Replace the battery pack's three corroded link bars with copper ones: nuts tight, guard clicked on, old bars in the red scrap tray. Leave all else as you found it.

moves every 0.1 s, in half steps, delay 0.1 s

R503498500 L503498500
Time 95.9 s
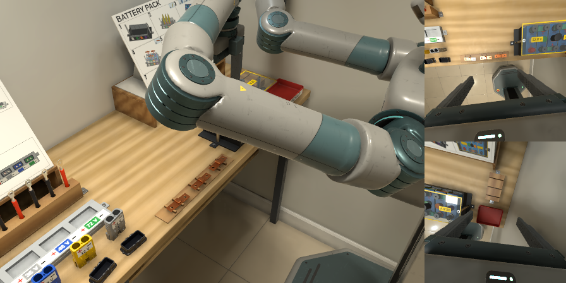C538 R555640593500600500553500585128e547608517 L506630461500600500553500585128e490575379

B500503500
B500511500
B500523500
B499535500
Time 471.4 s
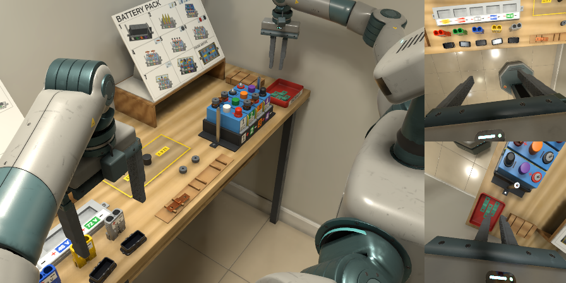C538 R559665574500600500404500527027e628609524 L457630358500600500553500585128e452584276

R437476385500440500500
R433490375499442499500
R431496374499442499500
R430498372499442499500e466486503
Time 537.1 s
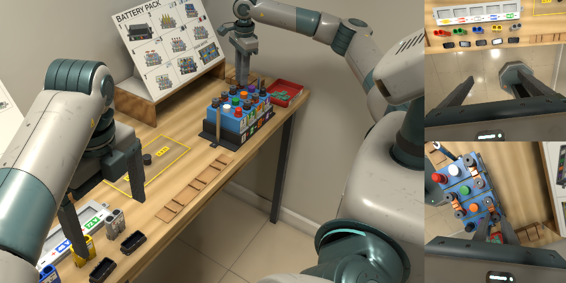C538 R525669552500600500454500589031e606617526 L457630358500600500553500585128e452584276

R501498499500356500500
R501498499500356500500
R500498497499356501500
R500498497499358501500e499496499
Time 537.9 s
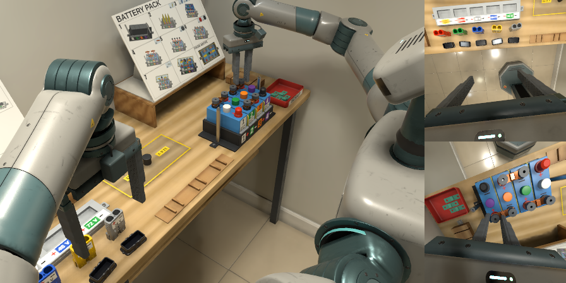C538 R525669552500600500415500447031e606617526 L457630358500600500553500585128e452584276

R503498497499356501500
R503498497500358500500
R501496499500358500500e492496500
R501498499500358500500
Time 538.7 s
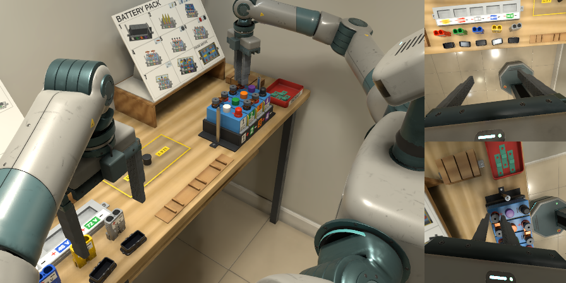C538 R525669552500600500561500421031e606617526 L457630358500600500553500585128e452584276

R500498497500358500500e492496500
R500498497500358500500
R500498497500364500500
R503498497500398500500
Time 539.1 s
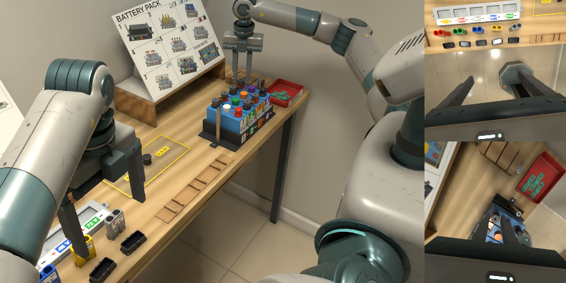C538 R525669552500600500600500491031e606617526 L457630358500600500553500585128e452584276

R503496497500440500469
R501496499500478500500
R501496499500506500500
R501496499500552500500
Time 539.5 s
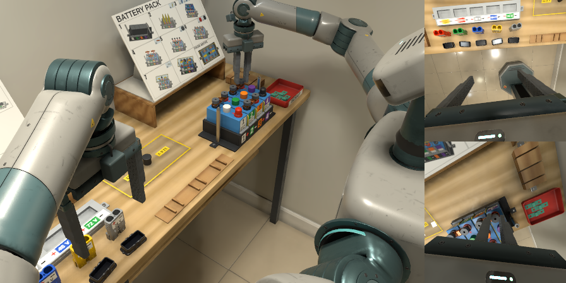C538 R525669552500600500593500536024e606617526 L457630358500600500553500585128e452584276

R501496499500596500500
R501496499500628500500
R501496499500640500500e494496500
R501496499501642499500
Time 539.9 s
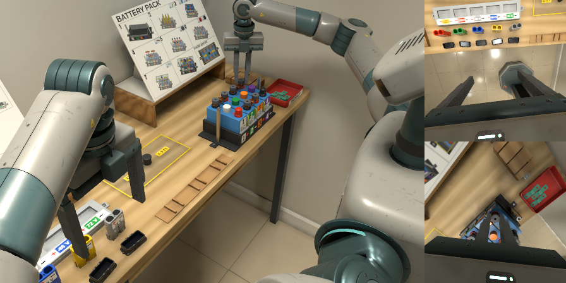C538 R525669552500600500600500493024e606617526 L457630358500600500553500585128e452584276

R501496499501644499500
R501496499501644499500
R501496499501644499500
R503496497501644499500
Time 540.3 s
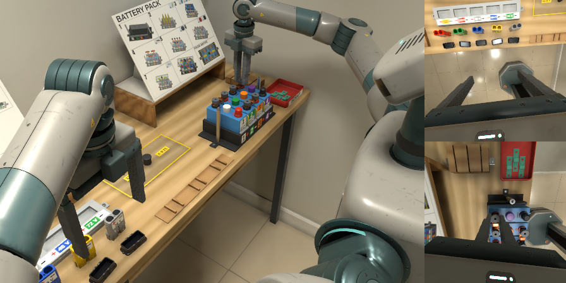C538 R525669552500600500563500422024e606617526 L457630358500600500553500585128e452584276

R503496497500644500500e494494500
R503496497500644500500
R503496497500644500500
R503496497501644499500
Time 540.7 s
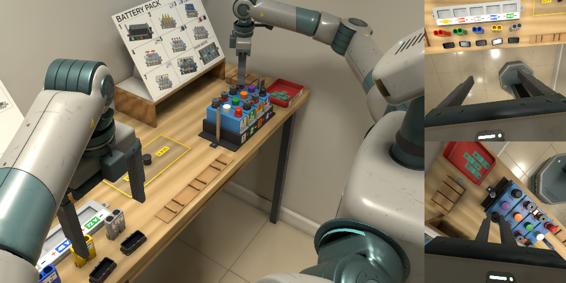C538 R525669552500600500484500401024e606617526 L457630358500600500553500585128e452584276

R503496497499644499500
R503496497499644499500
R503496497500644500500
R503496497501644499500e494498500
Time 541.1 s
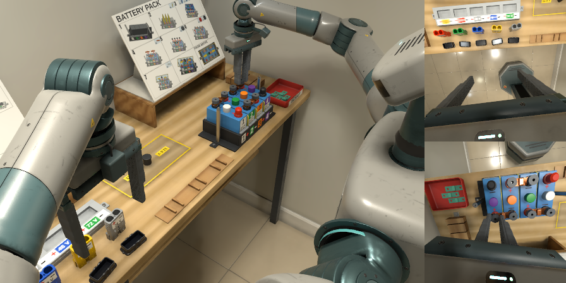C538 R525669552500600500416500445024e606617526 L457630358500600500553500585128e452584276

R501496496501644499500
R501496496499644499500
R501496496499644499500
R501496496499644499500
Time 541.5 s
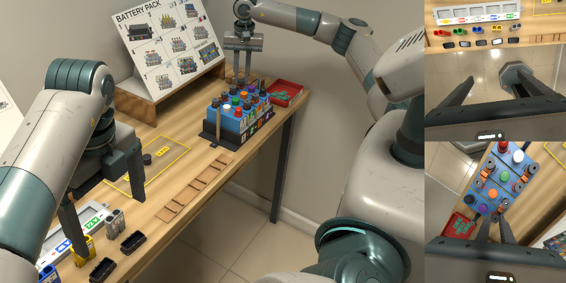C538 R525669552499600500403499525024e606617527 L457630358500600500553500585128e452584276

R501496496500644497500e493496499
R501496496499644499500
R501496496499636499500
R500496497499598499500
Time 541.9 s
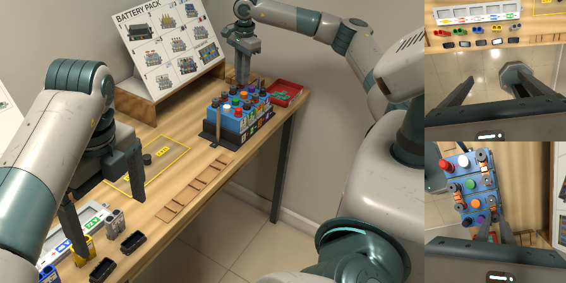C538 R525669552499600500453500589024e606617526 L457630358500600500553500585128e452584276

R500496497499554499500
hold
hold
hold
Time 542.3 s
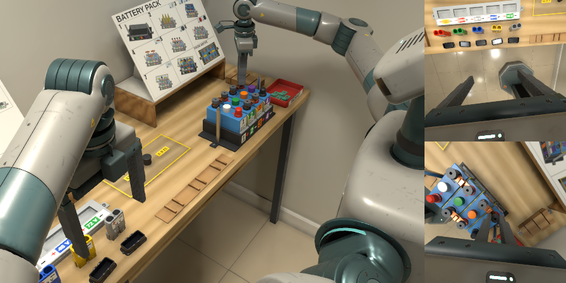C538 R526669552500600500495500600024e606617526 L457630358500600500553500585128e452584276

hold
R500496497500496500510
R500494497500484500507
R501494499500446500500
R503496497500404500500
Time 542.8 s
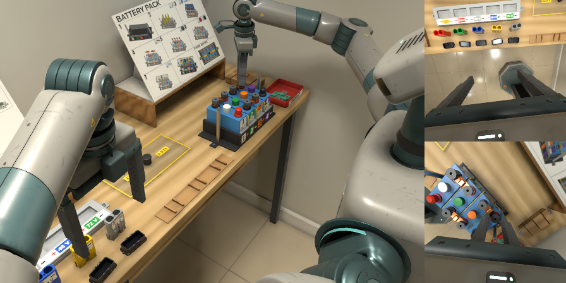C538 R525669552500600500493500600034e606617526 L457630358500600500553500585128e452584276

R503498497500374500500
R503498497500362500500e494496500
R501498499500358500500
R501498499500358500500
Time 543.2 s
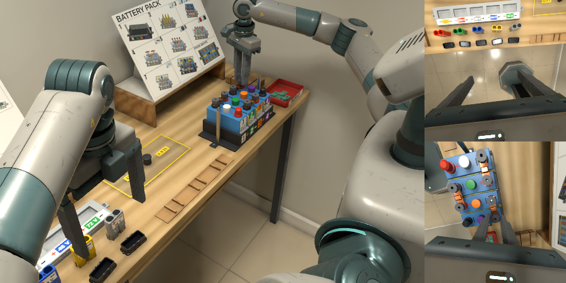C538 R525669552500600500436500577031e606617526 L457630358500600500553500585128e452584276

R501498499500358500500
R501498499500358500500
R501498499500356500500
R500498497499356501500
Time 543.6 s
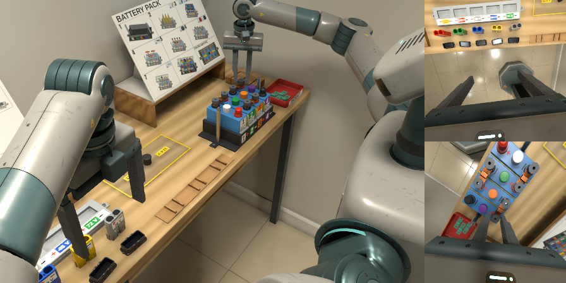C538 R525669552500600500400500505031e606617526 L457630358500600500553500585128e452584276

R500498497499356501500e494496500
R501498499500358500500
R501496499500358500500
R501498499500358500500
